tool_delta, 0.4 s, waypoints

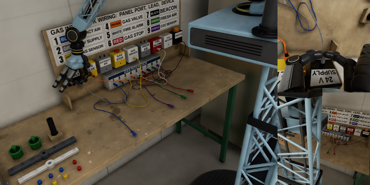R -386 612 1124, -15 99 -8, -70 -16 -70, 0, tips 0 -14 158, 30 121 160, 0 10 160, -30 126 156. Base. Camera 757, -5 53 85, 100 9 0

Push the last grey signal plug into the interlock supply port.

R498504498t500503498i500504496m500495497r500500500 B500500500
